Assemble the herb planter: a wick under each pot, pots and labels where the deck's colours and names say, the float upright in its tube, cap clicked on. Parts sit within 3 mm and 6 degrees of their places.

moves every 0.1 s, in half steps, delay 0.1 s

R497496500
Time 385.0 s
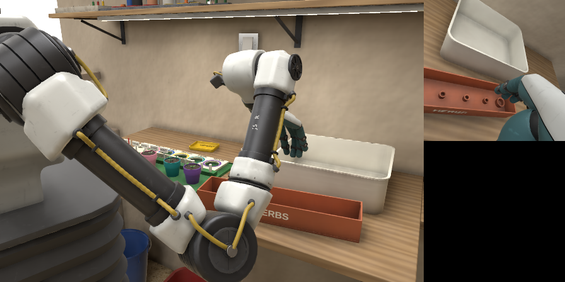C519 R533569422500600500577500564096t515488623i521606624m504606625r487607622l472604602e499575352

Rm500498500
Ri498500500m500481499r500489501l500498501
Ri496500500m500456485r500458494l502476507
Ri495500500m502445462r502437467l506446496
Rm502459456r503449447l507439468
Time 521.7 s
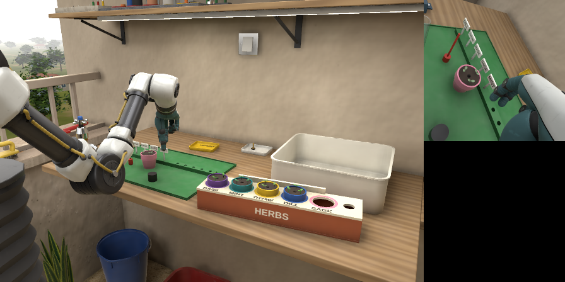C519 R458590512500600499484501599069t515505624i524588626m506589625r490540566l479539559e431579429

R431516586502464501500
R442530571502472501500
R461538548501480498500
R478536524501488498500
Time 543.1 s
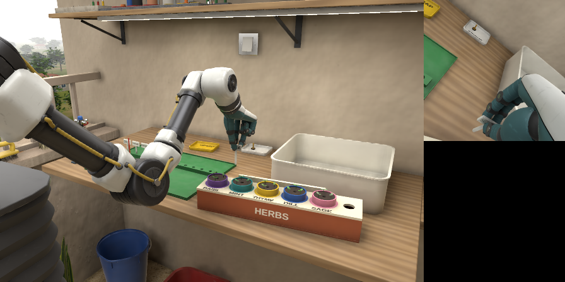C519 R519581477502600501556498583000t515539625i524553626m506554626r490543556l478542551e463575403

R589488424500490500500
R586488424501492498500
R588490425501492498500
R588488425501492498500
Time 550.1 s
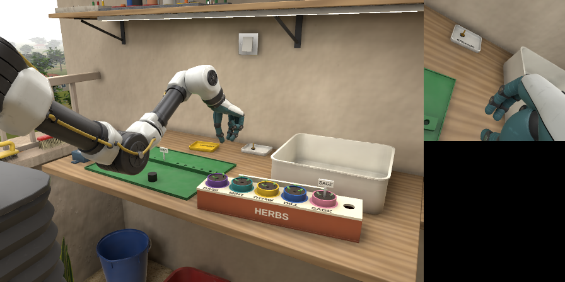C519 R509583503500600501577499564019t515530624i524564625m507563626r490540566l479539560e448566426

R426522580500512500500
R438534566500510500500
R456538545500508500500
R477536523
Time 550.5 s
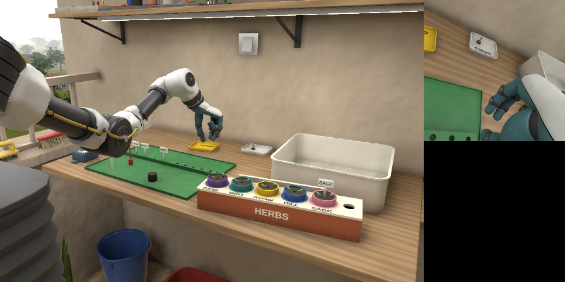C519 R495589519500600500582500557019t515529624i524564625m507563626r490540566l479539560e437560436

R490524507501502498500
R494510501
R496500499
hold
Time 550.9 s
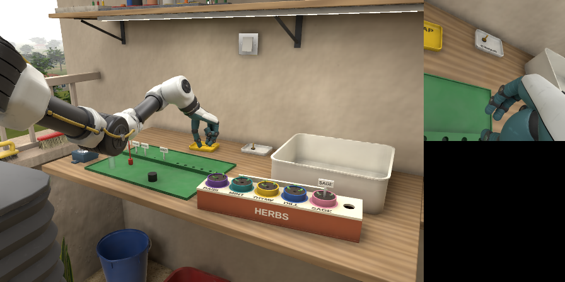C519 R493594521500600500583500556019t515529624i524564625m507563626r490540566l479539560e434559437

hold
B500501504
B501503515
B502507530
B503511545
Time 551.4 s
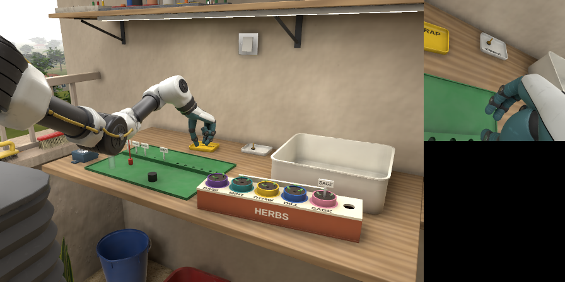C519 R489593524500600500581500558019t515529624i524564625m507563626r490540566l479539560e433559439

B504514557
B504516566
B504517571
B504517569
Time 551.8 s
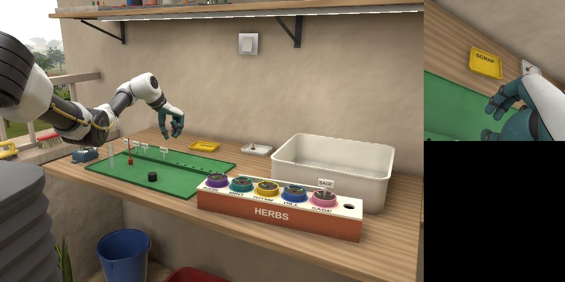C519 R457594547500600500569500572019t515529624i524564625m507563626r490540566l479539560e419559452

B504516565
B503514557
B502510545
B502507531
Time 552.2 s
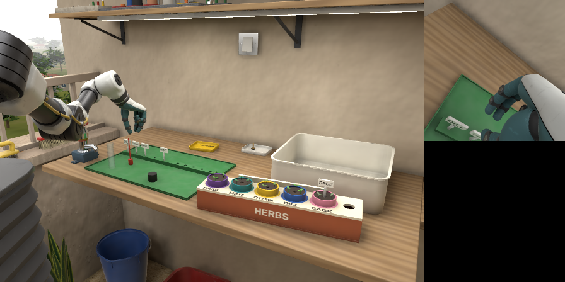C519 R420593564500600500555500583019t515529624i524564625m507563626r490540566l479539560e400559463

B501503514
hold
hold
hold
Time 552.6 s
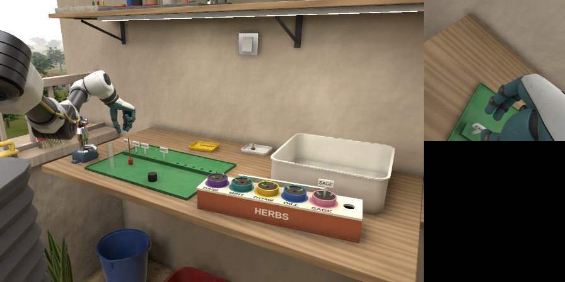C519 R412594566500600500552500586019t515529624i524564625m507563626r490540566l479539560e394559466

hold
hold
R507506497
R518516496500502500500
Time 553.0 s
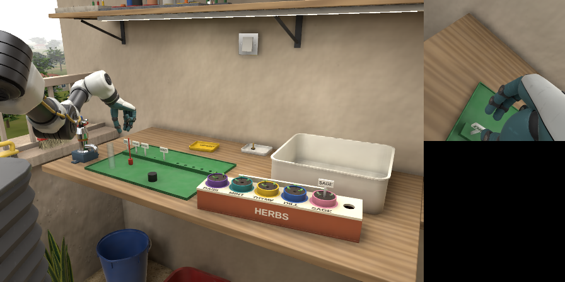C519 R413594566500600500552500586019t515529624i524564625m507563626r490540566l479539560e394559466

R516524494
R505522496
R500514497
hold
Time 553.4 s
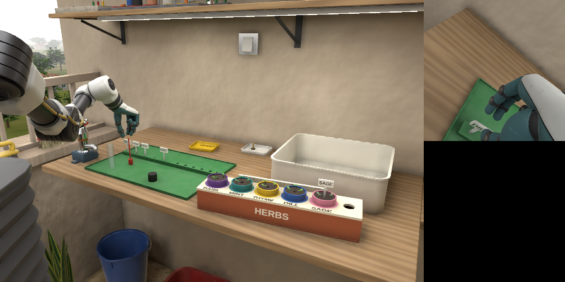C519 R415599566500600500552500585019t515529624i524564625m507563626r490540566l479539560e396560465

hold
hold
R500510497500502500500
R500522497500504500500
R498528496
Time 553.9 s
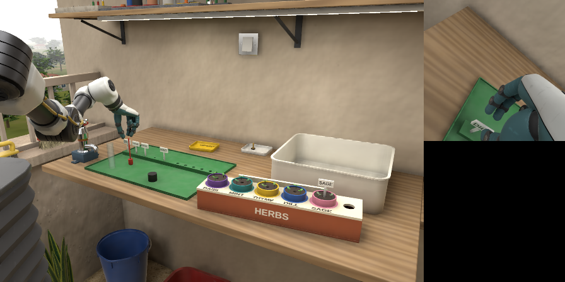C519 R416600566500600500553500585019t515529624i524564625m507563626r490540566l479539560e396561465

R497522498t500505500i500495500m500494500
R498512499
R498502499t500505500i500495500m500494500
Rt500504500i500495500m500494499
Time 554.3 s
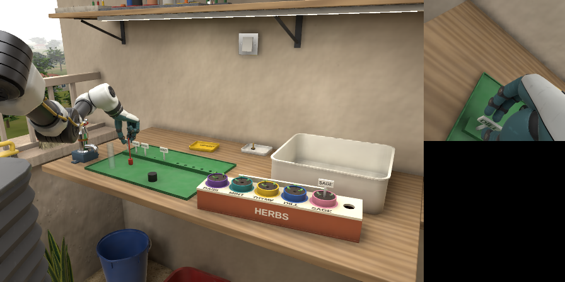C519 R416605566500600500554500584012t515533624i524560625m507559626r490540566l479539560e396561465

Rt500504500i500495500m500494500
Rt500504500i500495500m500494500
Rt500504500i500494500
Rt500503499i499498499m500499499
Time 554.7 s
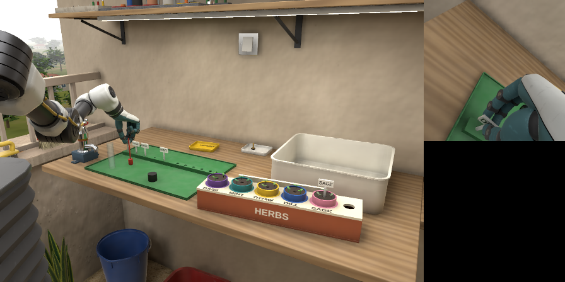C519 R416605566500600500554500584002t515537625i524555626m507553626r490540566l479539560e396561465

Rt501508497i499498498m499497497r500500498l500500498
Rt501510496i499498498m499496497r500500497l501500497
Ri499496499m499495498
Ri499495499r500500497l501501497
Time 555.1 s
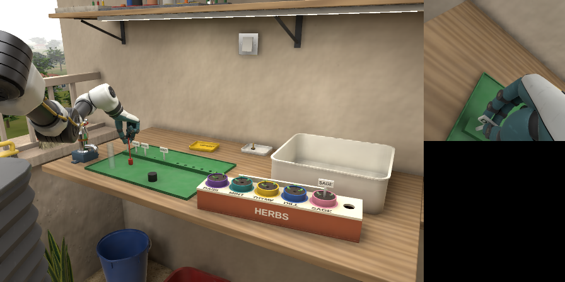C519 R416605566500600500554500584000t515538624i524555625m506552625r490540565l479539558e396561465

R498488496r500500497
R498478496r500500497l500500498
R498470496r500500497l500500498
R498464499
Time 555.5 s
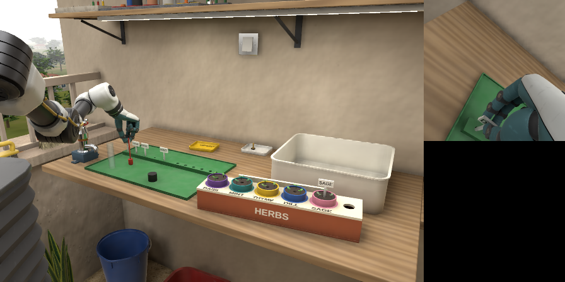C519 R416603566500600500554500584000t515538624i524554626m506552625r490540561l479540555e396561465

R501446496498498499500r500501497l500501498
R507428490498494499500
R525418476500492500500
R545424461500488500500r499501499l500501498
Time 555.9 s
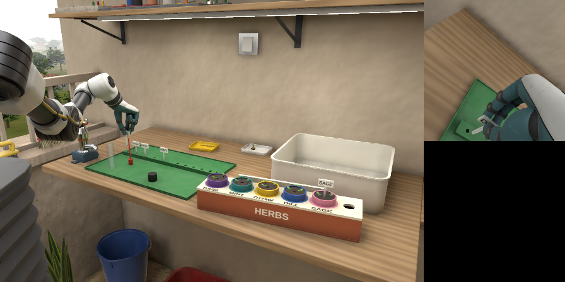C519 R416594565500600500553500585000t515538624i524554626m506552626r490540558l479541553e396560466

R568444443500486500500
R583466432500484500500
R591488425500482500500r500501499
R591496425500482500500
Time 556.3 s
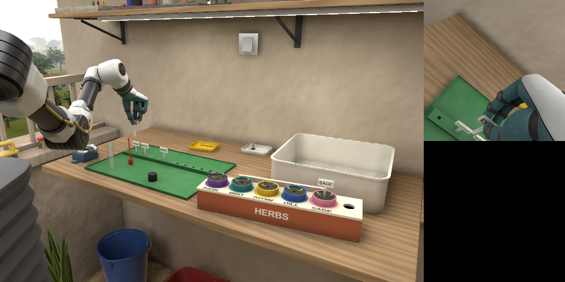C519 R429583555500600500544500590000t515538624i524554626m506552626r490541557l478542551e405567461

R589500424497484500500
R588498425497484500500
R580498432500486500500
R569498441500490500500
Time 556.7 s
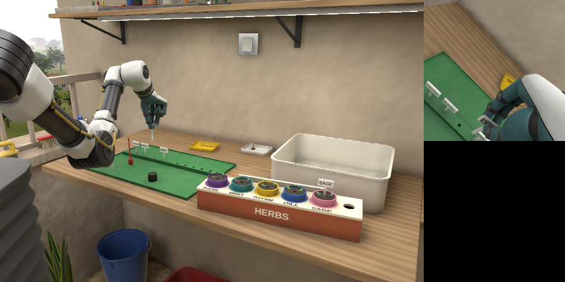C519 R448583540500600500533500594000t515538624i524554626m506552626r490542556l478542551e424575451

R550498454500494500500
R531498470
R513498485
Rt500508498r500501499
